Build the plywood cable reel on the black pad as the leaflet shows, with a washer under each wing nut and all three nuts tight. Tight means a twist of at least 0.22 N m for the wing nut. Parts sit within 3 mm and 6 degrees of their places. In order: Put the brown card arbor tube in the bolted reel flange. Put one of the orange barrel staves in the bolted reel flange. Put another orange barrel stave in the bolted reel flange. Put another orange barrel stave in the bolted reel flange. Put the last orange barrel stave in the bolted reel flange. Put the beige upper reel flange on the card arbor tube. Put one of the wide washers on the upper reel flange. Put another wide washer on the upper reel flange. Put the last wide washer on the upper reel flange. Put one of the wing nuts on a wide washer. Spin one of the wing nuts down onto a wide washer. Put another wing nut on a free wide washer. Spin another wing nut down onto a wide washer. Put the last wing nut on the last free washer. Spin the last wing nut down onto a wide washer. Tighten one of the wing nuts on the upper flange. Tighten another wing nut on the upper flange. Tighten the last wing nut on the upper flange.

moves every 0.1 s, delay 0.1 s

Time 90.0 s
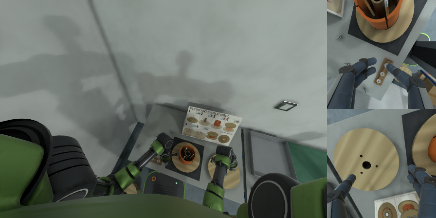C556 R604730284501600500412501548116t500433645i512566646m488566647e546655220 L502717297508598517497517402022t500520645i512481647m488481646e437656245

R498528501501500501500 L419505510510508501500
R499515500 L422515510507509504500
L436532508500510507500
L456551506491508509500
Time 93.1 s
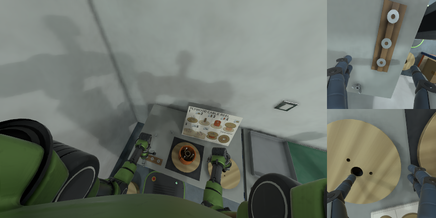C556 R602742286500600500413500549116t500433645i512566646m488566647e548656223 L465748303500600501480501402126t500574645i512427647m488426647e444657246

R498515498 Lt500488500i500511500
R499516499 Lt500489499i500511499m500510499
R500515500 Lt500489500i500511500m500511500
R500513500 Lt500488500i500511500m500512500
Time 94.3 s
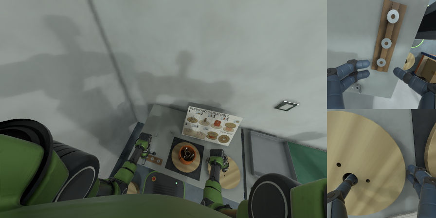C556 R602750285500600500413500549116t500433645i512566646m488566647e549656226 L465748303500600501480501402044t500531630i512470631m488470631e444657246

Lt500496498i500503499m500503499
Lt500498500i500502500m500502500
Lt500495498i500504499m500504499
Rt500503500i500498500m500498500 Lt500499500i500501500m500501500
Rt500511500i500490500m500490500 Lt500499500i500501500m500501500
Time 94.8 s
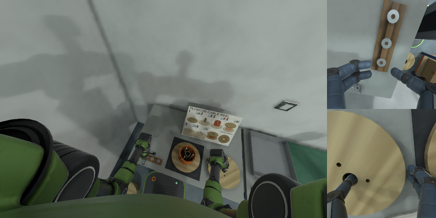C556 R602750285500600500413500549116t500433645i512566646m488566647e549656226 L465748303500600501480501402035t500526629i512474631m488474631e444657246

Rt500513500i500488500m500488500 Lt500497499i500502499m500503499
Rt500513500i500488500m500488500 Lt500500501i500501500m500501500
Rt500502500i500499500m500499500 Lt500498499i500502499m500502499
Rt500513502i500491502m500492502 Lt500501500i500500501m500500501
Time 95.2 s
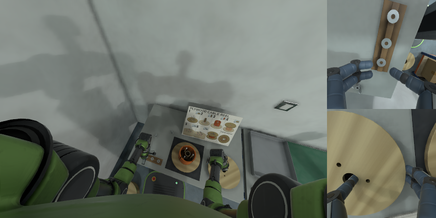C556 R602750285500600500413500548099t500442645i512558646m488557646e549656226 L465748303500600501480501402031t500525629i512476630m488476630e444657246

Rt500525501i500482502m500483502 Lt500498499i500501500m500502500
Rt500532499i500476501m500477501 Lt500496498i500503499m500503499
Ri500476501 Lt500494497i500505498m500505498
R500494499t500531498i500474500m500476500 Lt500501501i500501500m500500501
R500486499 Lm500499501
R500473499m500475500 Lm500498501
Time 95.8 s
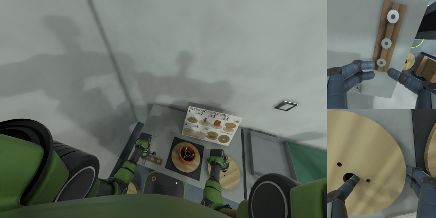C556 R602749285500600500413499548096t500444645i512558647m488557647e549656225 L465748303500600501480501402025t500521628i512479629m488479630e444657246

R499460499 Li500499501
R500448499
R499438499
R496434499500498499500
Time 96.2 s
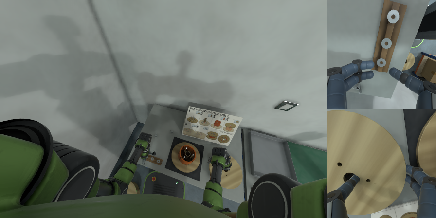C556 R602739285499600501413499548096t500444645i512558647m488557647e547655222 L465748303500600500480500402029t500524629i512477630m488478630e444657246

R490434500499494499500
R478444501495487498500
R466458503490480495500
R456474503493474496500
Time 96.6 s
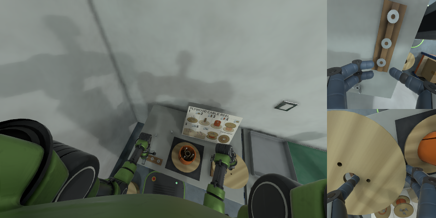C556 R599719286500600500410500543096t500444645i512558647m488557647e545654216 L465748303500600501480500402029t500524629i512477631m488478630e444657246

R452486503502471501500
R450494502506469505500
R449498502505468505500
R448499502503468503500
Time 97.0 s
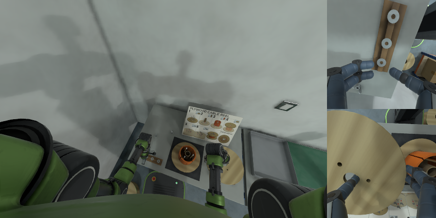C556 R585712287502600498401502515096t500444645i512558647m488557647e550651206 L465748303500600500480500402029t500524629i512477631m488478630e444657245

R448500503501468501500
R448500504501468500500
R448500504500468500500
R448500503500468500500
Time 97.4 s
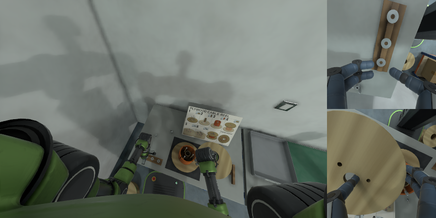C556 R569712288500600500402500479096t500444645i512558647m488557647e560649199 L465748304500600501480501402029t500524629i512477631m488478630e444657246

R447500503500468500500
R447501503500468501500
R447503503501469501500
R452509503500471501500
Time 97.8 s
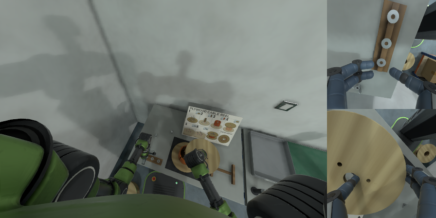C556 R552712289501600500415500447096t500444645i512558647m488557647e573648202 L465748303500600501480501402029t500524629i512477631m488478630e444657246

R459516503500475500500
R470520502501482500500
R482520500
R492515499
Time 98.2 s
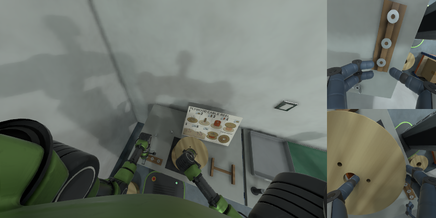C556 R538716291500600499434500425096t500444645i512558647m488557647e578650209 L465748303500600501480501402029t500524629i512477631m488478630e444657246

R497508500500498501500
hold
hold
R499499499501500499500
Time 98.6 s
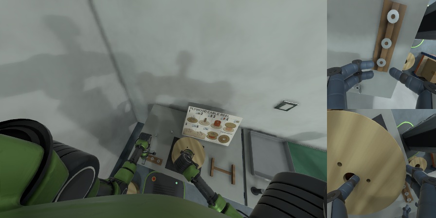C556 R536720291499600499437499422096t500444645i512558647m488557647e578650210 L465748303500600501480501402029t500524629i512477631m488478630e444657246

hold
hold
hold
hold
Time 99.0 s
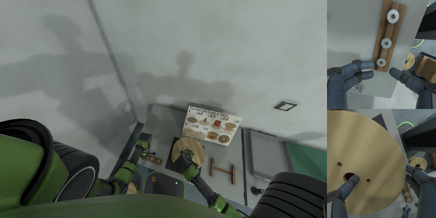C556 R536720291500600500437500422096t500444645i512558647m488557647e578650210 L465748303500600501480501402029t500524629i512477631m488478630e444657246

R500499500501500500500 L499501500
R500500500 L499503500
R501501500 L499506500
R501502500 L500507500
R501502500502499500500 L500507499
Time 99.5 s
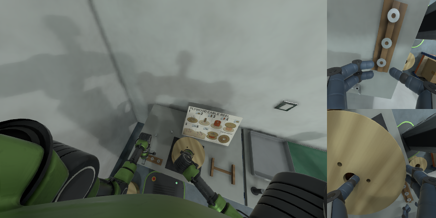C556 R536721291500600500437500422096t500444645i512558647m488557647e578650210 L465749304500600501480501402029t500524629i512477631m488478630e444657246

R500502499 L500507499
R500502499 L500507499
R500502499 L500507500
R500502500 L500507499
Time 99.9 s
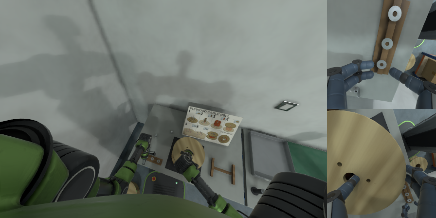C556 R537722291499600501438500422096t500444645i512558647m488557647e578650210 L465751304500600501480501402029t500524629i512477631m488478630e444657247

R500502500 L500507499
R500502500 L500508499
R500503499 L500508499
R500503499 L499506500
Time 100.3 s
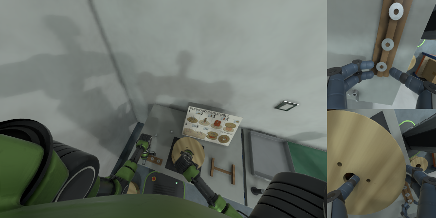C556 R537723291499600501438500421096t500444645i512558647m488557647e578650210 L465754304500600500480500402029t500524629i512477631m488478630e445657249

R500505499
R500505499
R500506499
R500506500 L500500499
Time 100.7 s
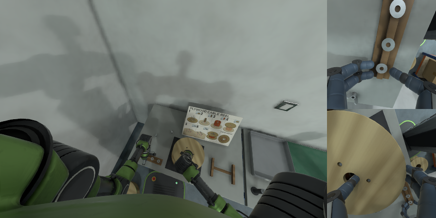C556 R537725291499600501438500422096t500444645i512558647m488557647e578650210 L465755304500600500480500402029t500524629i512477631m488478630e445657249

R500506500
R500506499
R500506499
R500508499
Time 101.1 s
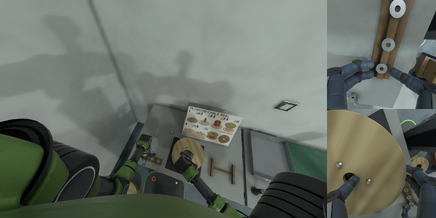C556 R537727291499600501438500422096t500444645i512558647m488557647e578650211 L465756304500600501480501402029t500524629i512477631m488478630e445657249

R500509499
R500509499
hold
R500503499
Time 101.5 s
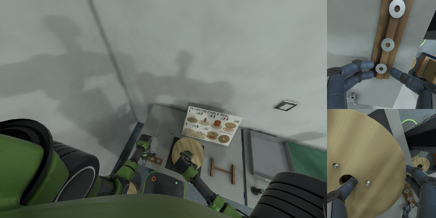C556 R537729291499600502438501421094t500446645i512558647m488557647e578651211 L465756304500600501480501402029t500524629i512477631m488478630e445657250

hold
hold
R500499499
hold
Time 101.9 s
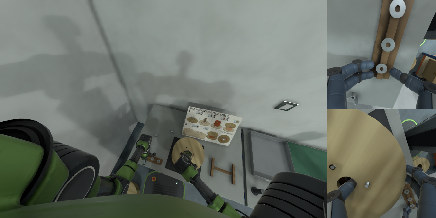C556 R537730291499600501438501421093t500447645i512558647m488557647e577651211 L465756304500600501480501402029t500524629i512477631m488478630e445657249

hold
hold
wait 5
R500500499500500500500t500514501i500486501m500487501 Lt500496500i500505500m500505500
Rt500499500i500500501m500500501
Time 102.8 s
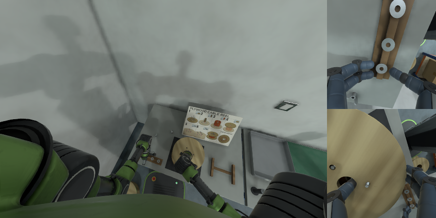C556 R537729291499600501438500421093t500447645i512558647m488557647e577651211 L465756304500600501480501402029t500524629i512477631m488478630e445657249

Rt500499500i500502500m500501500 Lt500495500i500505500m500505500
Rt500498500i500503500m500503500 Lt500496500i500505500m500505500
Rt500498500i500503500m500503500 Lt500496500i500505500m500505500
Rt500490500i500507500m500507500 Lt500496500i500505500m500505500
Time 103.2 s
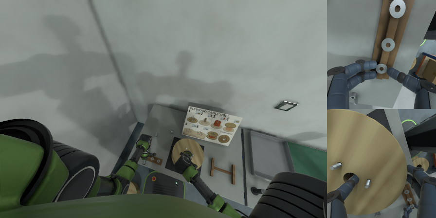C556 R537730291499600501438500421101t500443645i512562647m488561647e577651211 L465756304500600501480501402016t500518629i512484631m488485631e445657249

Rt500489500i500507500m500507500 Lt500496500i500505500m500505500
Rt500492501i500503500m500503500 Lt500496500i500505500m500505500
Rt500498501i500497500m500498500 Lt500498501i500500499m500499500
Rt500502501 Lt500498499i500502499m500501499
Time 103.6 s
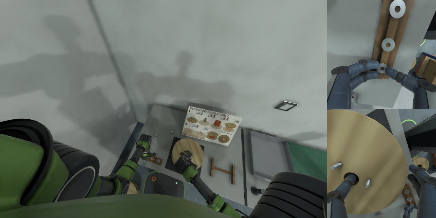C556 R537730291499600501438500421117t500433645i512568647m488567647e577651211 L465755304500600501480501402011t500515630i512487632m488488631e445657249

Rt500502500 Lt500497498i500503498m500503498
hold
R500495500 L500495500t500496497
R500487500 L500485500t500496498
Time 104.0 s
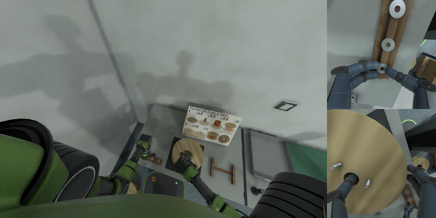C556 R537730291499600501438500421112t500435646i512564647m488564647e577651211 L465755304500600501480501402011t500515629i512487631m488487631e445657249

R505477500500501500500 L500470500503499499500
R514467500500503500500 L500454498508499498500
R531465502500506500500 L508442496512497496500
R551472503500509500500 L523437495514494494500
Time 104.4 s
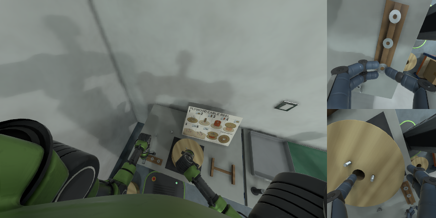C556 R539722291499600501437500422112t500435645i512564647m488564647e578650209 L465745304501600505480505402011t500515629i512487631m488487631e443656244

R566480504500511500500 L542444494511491493500
R575486505500512499500 L561459494505489493500
R578489506500513499500 L574473494498488495500
R579490506500514499500 L582482494493489497500
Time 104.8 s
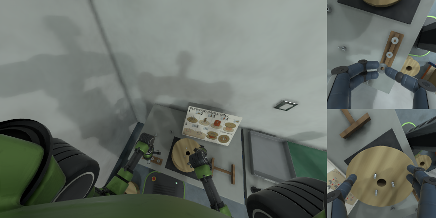C556 R560715294498600500428499430112t500435645i512564647m488564647e567647199 L479729303507598517491517402011t500515629i512487631m488487631e437655236

R580490508495514494500 L585486495490490500500
R580490508485513487500 L587488494489492502500
R580490508485513488500 L586488493489494503500
R578490506497513497500 L586488493491495504500
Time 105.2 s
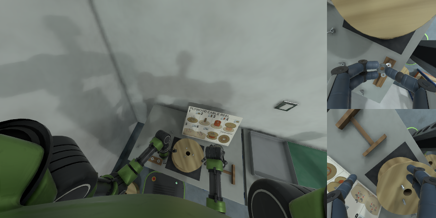C556 R585712295505600492419499442112t500435645i512564647m488564647e549650203 L506724301505600508502508400011t500515629i512487631m488487631e443657250

R575491504509513504500 L581489493493495504500
R568493501512511506500 L574491492495494503500
R556496501510509503500 L561495492497494501500
R539502501505506501500 L544501494499495500500
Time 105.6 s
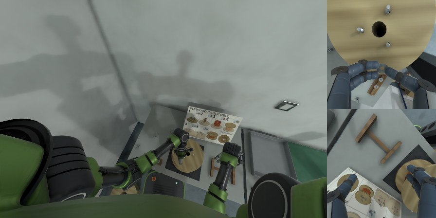C556 R607710297500600497412499453112t500435645i512564647m488564647e543654217 L530722299499600501507501400011t500515629i512487631m488487631e458656264

R523505501502504500500 L527505497
R511504501 L514504498500498499500
L505502499
hold
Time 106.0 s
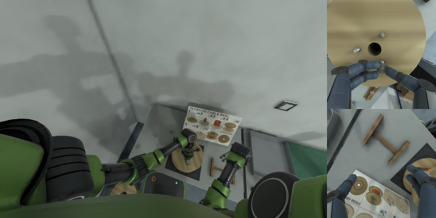C556 R615711297499600500410499457112t500435645i512564647m488564647e544655224 L539723298499600501511501401011t500515629i512487631m488487631e466654268

hold
hold
hold
hold
hold
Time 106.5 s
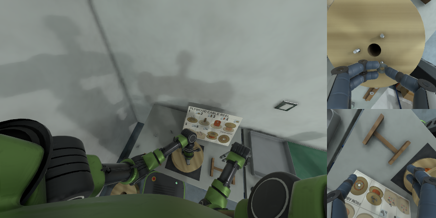C556 R616712297500600500409499458112t500435645i512564647m488564647e544655224 L540723298500600500511501401011t500515629i512487631m488487631e466654268

R499499499
L498499498
hold
hold
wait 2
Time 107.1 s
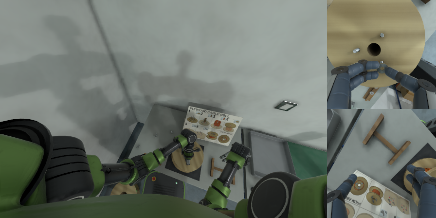C556 R616711297500600500409499458112t500435645i512564647m488564647e544655224 L540723298500600501511501401011t500515629i512487631m488487631e466654268

L499501500
L499502500
L499504500
L499505500
L499506500
